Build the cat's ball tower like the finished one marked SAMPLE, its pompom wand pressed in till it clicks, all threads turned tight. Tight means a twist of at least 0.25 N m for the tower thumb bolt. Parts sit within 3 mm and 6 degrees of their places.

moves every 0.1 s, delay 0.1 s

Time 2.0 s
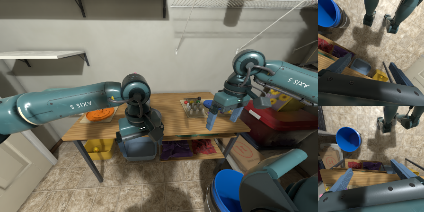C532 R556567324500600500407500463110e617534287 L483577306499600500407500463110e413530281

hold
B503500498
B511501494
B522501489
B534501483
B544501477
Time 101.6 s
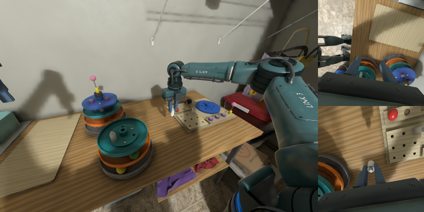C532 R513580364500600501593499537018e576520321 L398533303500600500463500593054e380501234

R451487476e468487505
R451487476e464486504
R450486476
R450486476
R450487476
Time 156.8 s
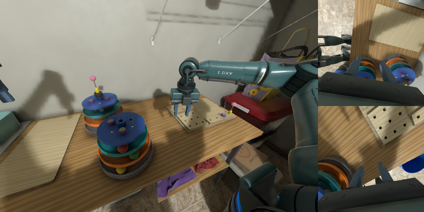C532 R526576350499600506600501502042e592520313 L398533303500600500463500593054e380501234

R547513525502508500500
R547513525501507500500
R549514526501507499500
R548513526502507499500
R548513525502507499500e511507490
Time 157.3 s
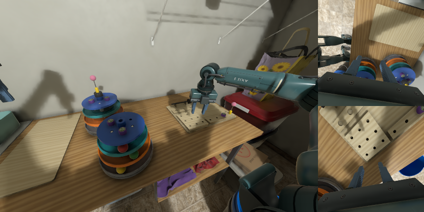C532 R551582363501600509599500489042e603528306 L398533303500600500463500593054e380501234

R548514525502507500500e508506493
R548513526502508500500e506504494
R547513526501508500500e503506497
R548513526501507499500e500504500
R548514525502507499500
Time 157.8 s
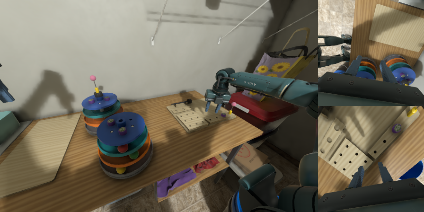C532 R576589377502599511597501476042e607531302 L398533303500600500463500593054e380501234

R548514525502507499500
R547514525502507500500
R546514526502507500500
R539515522501506499500
R526516515501504499500
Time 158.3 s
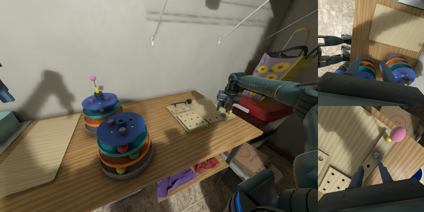C532 R601597389504599513593501464042e603534306 L398533303500600500463500593054e380501234

R513512509
R505505504501501500500
hold
R499500500
hold
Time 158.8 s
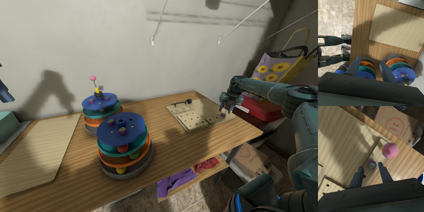C532 R606601392505599513592500461042e599536311 L398533303500600500463500593054e380501234

hold
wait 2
R501508498
R501515497
R501518497
R500515500
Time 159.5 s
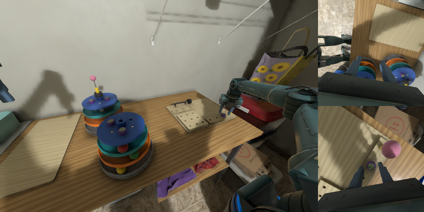C532 R606605391505599513592500461042e600537310 L398533303500600500463500593054e380501234

R500509500
hold
hold
hold
R500500500500500500482
hold
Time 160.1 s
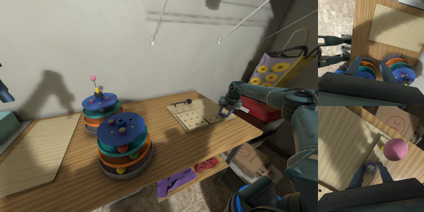C532 R607608391505599513592500461041e600539310 L398533303500600500463500593054e380501234

hold
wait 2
R500500500500500500497
R498494499500500500497
R496485498
R485478494
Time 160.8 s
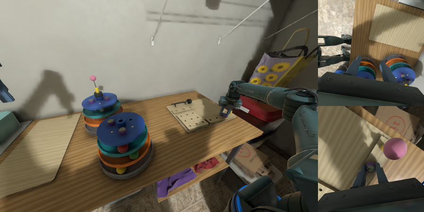C532 R606607391505599514592500461027e600538310 L398533303500600500463500593054e380501234

R469478488
R457480483
R452483480e508490491
R451485480499500500500
R451486480
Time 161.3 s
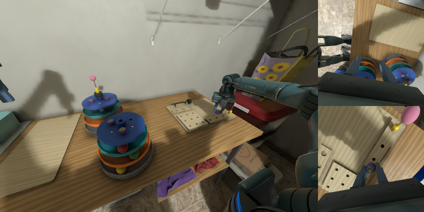C532 R587596384506599514592500461027e605534305 L398533303500600500463500593054e380501234

R450486480
R450485480
R450485480
R451486480
R450486480e487487510
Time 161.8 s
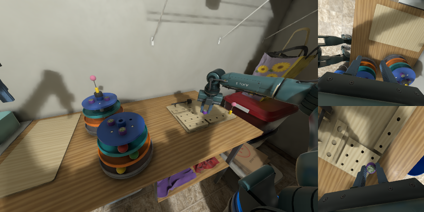C532 R562589374505599514592500461027e604530305 L398533303500600500463500593054e380501234

R451485480e484486512
R450485480e481485513
R450486480
R451486480
R450485480
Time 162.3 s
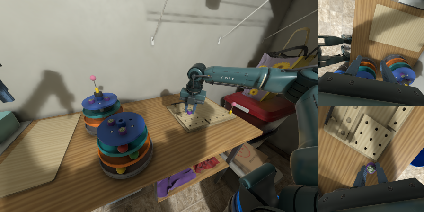C532 R536581363505599514592500461027e595523311 L398533303500600500463500593054e380501234

R450485480
R451486480e467483513
R451486480
R451486480
R450485480
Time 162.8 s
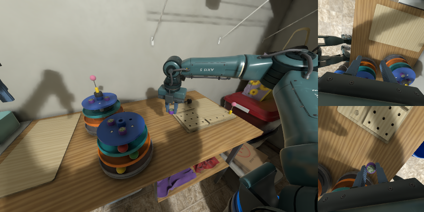C532 R510573353505599514592500461027e579515319 L398533303500600500463500593054e380501234

R450486481
R450485480
R451486480
R451486480500500500500e455486499
R451487480
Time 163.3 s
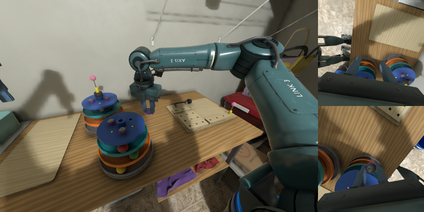C532 R484566342505599513592500461027e557509322 L398533303500600500463500593054e380501234

R458491483
R470500488
R483504494
R493503498
hold
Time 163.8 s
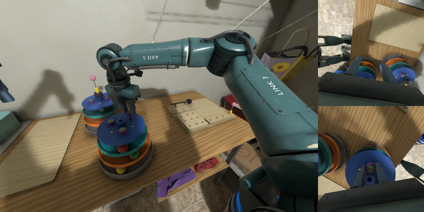C532 R467564336505599513592500461027e540506321 L398533303500600500463500593054e380501234

hold
R500500500
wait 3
R500506501
R500511502499500500500
R500512502
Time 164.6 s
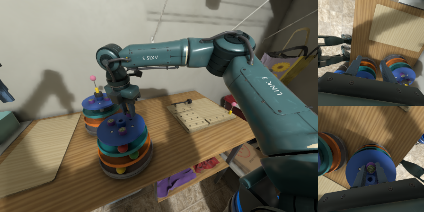C532 R467565336505599514592501461027e539507321 L398533303500600500463500593054e380501234

R500509502
R500508500
R500507500
R500504500
R500501500500500500497
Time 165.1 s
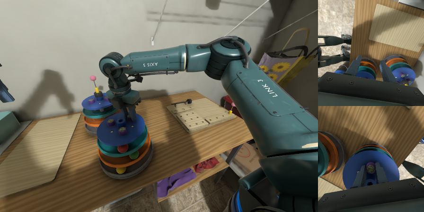C532 R467570337505599513592500461027e539509322 L398533303500600500463500593054e380501234

R500500500500500500497
R500500500500500500497
R500500500500500500497
R500500500500500500497
R500500500500500500497
R500500500500500500497
R500500500500500500497
R500500500500500500511
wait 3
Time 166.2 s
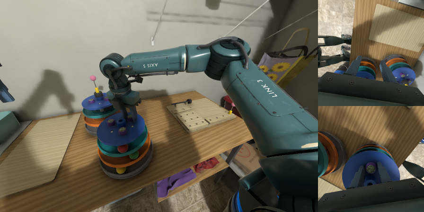C532 R467570337505599513592500461038e539509322 L398533303500600500463500593054e380501234

R500498500
R500489501500501501500
R502479503501503503500
R512478515503507506500
R523485528504511508500
R531499537504512508500
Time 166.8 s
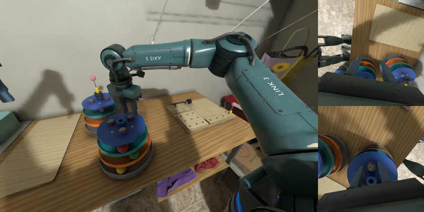C532 R469563339502599514590505456038e543507322 L398533303500600500463500593054e380501234

R534511540504511507500
R534518541504510507500
R534519542505509507500e534513501
R535519542505509507500
R534517541505510506500
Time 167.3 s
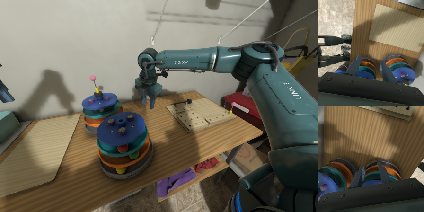C532 R486568360492597522578520441038e562512323 L398533303500600500463500593054e380501234

R535517541506510506500
R535518542506510506500
R536518543506510506500
R535518542506510505500
R535517541507510505500
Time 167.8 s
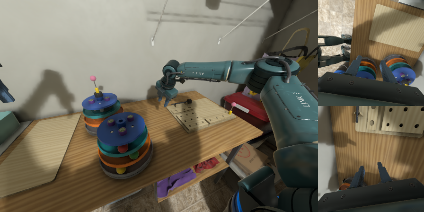C532 R504578381486593534564535431038e575521322 L398533303500600500463500593054e380501234

R536517542507510505500e511511498
R536517542507510505500
R535516542507510505500
R535517542507510504500
R536517542508510504500
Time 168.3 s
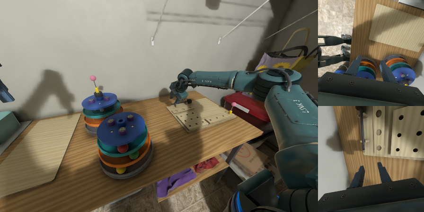C532 R523587403485587547547548426038e581528321 L398533303500600500463500593054e380501234

R536518541508510503500
R534518538507509503500
R525518529505507502500
R515516518504505502500
R505510508
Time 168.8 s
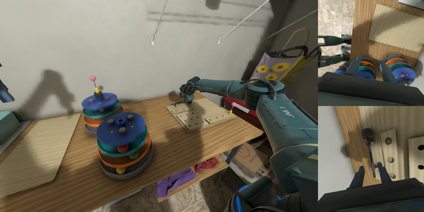C532 R540596422489580559533559426038e578537324 L398533303500600500463500593054e380501234

R502504503
hold
hold
hold
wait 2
R499507505500500500485
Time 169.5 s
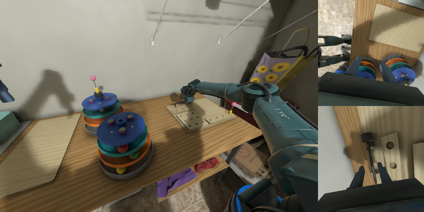C532 R542599425490579561530561427038e577538324 L398533303500600500463500593054e380501234

R498513510
R498517512
R498515511
R499513510
R499511508
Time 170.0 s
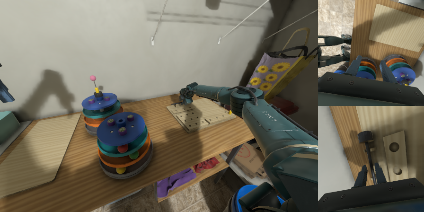C532 R541605429490579561531560426023e571543326 L398533303500600500463500593054e380501234

R499506505
hold
R500500500
hold
R501500500500501500477
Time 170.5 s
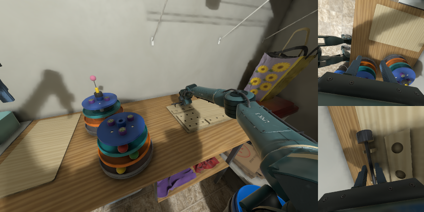C532 R541607431490579561530561427023e567546327 L398533303500600500463500593054e380501234

hold
hold
hold
R499498500 L502499501
R499491500500499500500 L510494504
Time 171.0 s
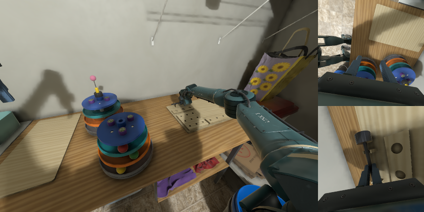C532 R541607431490579561530561426008e567546327 L398533303500600500463500593054e380501234

R500482499499497499500 L521489508
R499480497498492499500 L533482513
R495482495497487498500 L540478516500501500500
R493485492496483498500 L544476517
R491486489495482497500 L544477517500501500500e533481523
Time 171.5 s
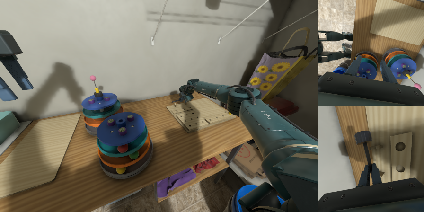C532 R539599430484581556541557429008e569543327 L413525309500600500464500593054e387496241

R490487487496482496500 L544477517500501500500e539478520
R488489485496481496500 L544477517e541480519
R488490483497481495500 L544478517500501500500
R487491483498481495500 L543481517501501500500
R485491482498481495500 L542486517
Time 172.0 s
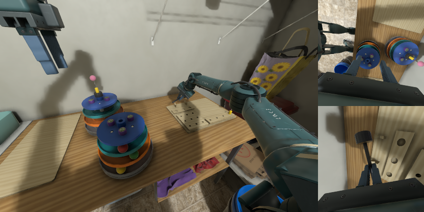C532 R534593422474586543567549444008e570540327 L435513317500600500466500594054e407486252

R486491481498482494500 L539492516
R487491481499482494500 L536497514
R487491481500482494500 L532500513
R486491481501482494500 L527501511
R486490481502482494500 L521502508
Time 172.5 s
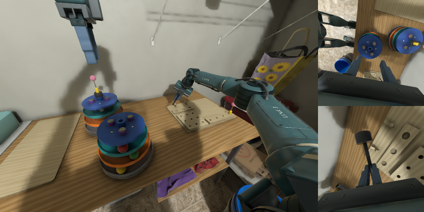C532 R527589412470590532586540468008e573537326 L455510325500600500466500594054e425486262

R486490481502481494500e505490497 L511501504
R486490481503481494500 L504500502
R485490481504482495500
R486491481504483495500
R486490481505482495500
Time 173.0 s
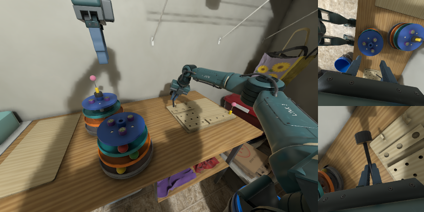C532 R519584403470591527595531500008e576533324 L459511327500600500466500594054e431487265

R485489481506482496500
R485489481506482496500
R486490481507483497500
R485489481508483498500
R484488481508483499500
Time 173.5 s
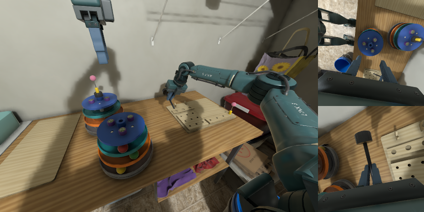C532 R512578393468591528592522534008e580530322 L459511327500600500466500594054e431487265

R483488481508483499500
R483489481509483500500
R483488481509483501500
R483488480509483503500
R482487480510483504500
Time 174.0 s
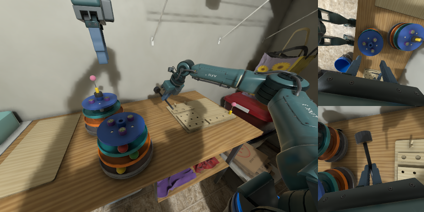C532 R503572383459586530576514563008e584530320 L459511327500600500466500594054e431487265

R483488480510484504500
R482487479509484505500e508499495
R482488479508484507500
R481487479508485508500
R482487479508485509500
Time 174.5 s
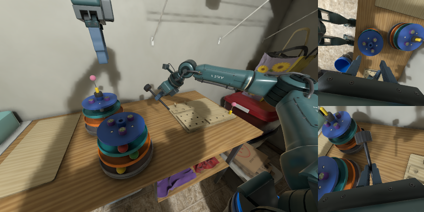C532 R493565372442576530553508584008e589530317 L459510327500600500466500594054e431487265

R481486478508485510500
R481486477508485511500
R481486477507486511500
R481486478506487512500
R481486477505487513500
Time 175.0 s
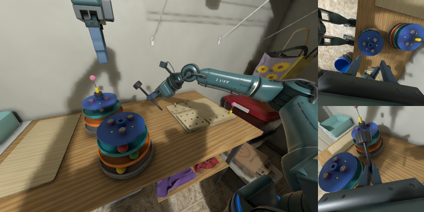C532 R483558360423560522529503596008e593534315 L459510327500600500466500594054e431487265

R482486477504487514500
R482485477504487514500
R482485477503487515500
R482485476502488516500
R483485476501489516500
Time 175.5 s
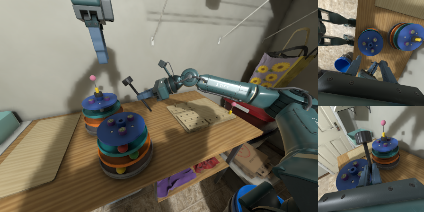C532 R474551348407537505506500600008e593540315 L459510327500600500466500594054e431487265

R483484477500489516500
R483484477500489517500
R483485477499490517500
R484485477498491517500
R484485477498492518500
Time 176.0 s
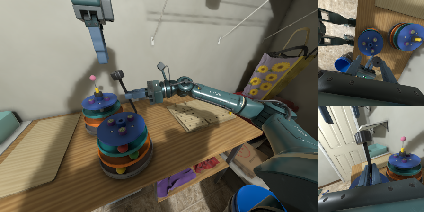C532 R465543336401508487487500599008e589552317 L459510327500600500466500594054e431487265

R486487479498494517500
R489491483498496514500
R492495489498498510500
R496499494498499506500
hold
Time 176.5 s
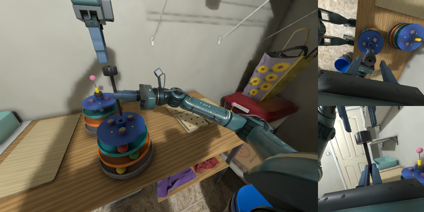C532 R459538327403484480480499598008e581568317 L459510327500600500466500594054e431487265

hold
hold
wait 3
L504506500499501501500
L507512500499501502500
L507516500
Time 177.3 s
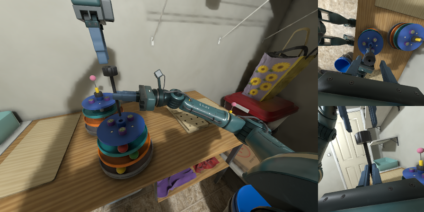C532 R459538327404483480479500598008e581569317 L459511327500600500466500594054e431487265

L502515500
L500514499
L500512500
L500507500
hold
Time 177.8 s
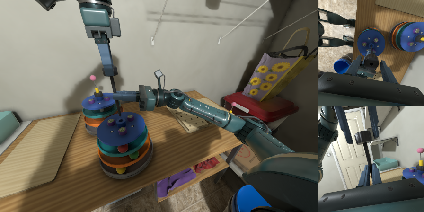C532 R459538327404483480479500598008e581569317 L461519327498600500467500594054e428488265

hold
hold
L500500500500500500494
hold
L500500500500500500494
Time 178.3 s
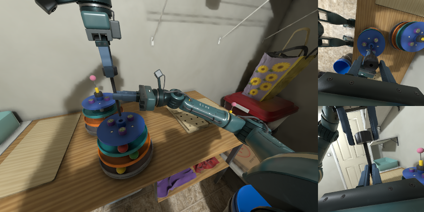C532 R459538327404483480479500598008e581569317 L461519327498600500467500594048e427488265

hold
L500500500500500500494
hold
L501500500500500500494
hold
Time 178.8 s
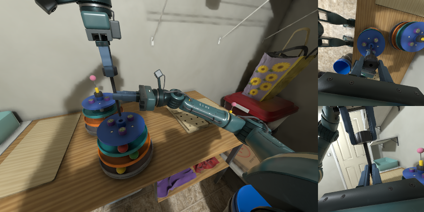C532 R459538327404483480479500598008e581569317 L461519327498600500467500594039e427488265

hold
L500500499
hold
hold
hold
R500500501500500499526
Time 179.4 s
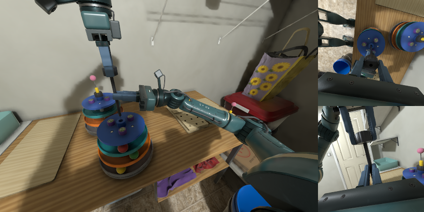C532 R459538327404482479479500598008e581569317 L461519327498600500467500594039e427488265

hold
R500500500500500500500
hold
hold
hold
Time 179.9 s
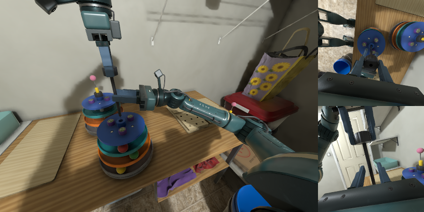C532 R459538327404483480479500598034e581569317 L461519327498600500467500594039e427488265

R505501501 L499503500
R515502503e513498494 L496509500500500498500
R526504505 L495513499
R533506507 L496514499501499498500
R532506507 L499513499
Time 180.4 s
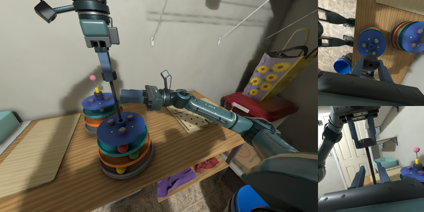C532 R466539329404483480479500598034e586569314 L460523326500600500467500594039e424489265

R526505505 L500512500
R515503503 L500509500
R507501501
hold
R500500500
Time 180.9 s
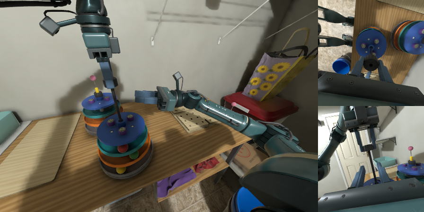C532 R476541331404483480479500598034e593570309 L459528326501600500466500594039e420490264

hold
R501501502501500498500 L500505500
R504502503501501493500 L500515500
R507504505502502488500 L499523500
R509506507503502485500 L500527500
R510507509504503483500 L500528500
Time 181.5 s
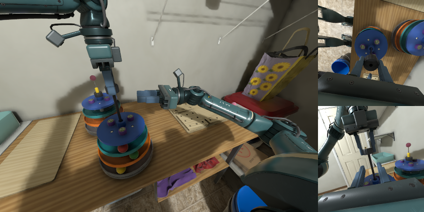C532 R478542332402495481481500598034e596564309 L459534326501600501466500594039e418491265

R511507510503504482500 L500529500
R512506510503505482500 L499529500e494505502
R513506511502506482500 L500529499
R513506510502506483500 L500528499
R514507510502506483500 L500528500
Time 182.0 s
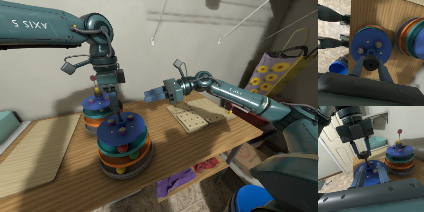C532 R484545338404526489489500599034e600551309 L459550326501600501466499594039e415495266

R514507511501507483500 L500523500
R515506512501507482500 L500517500
R515506511500507482500 L500511500
R515506511500508483500 L500510500
R515506511500508483500 L500507500
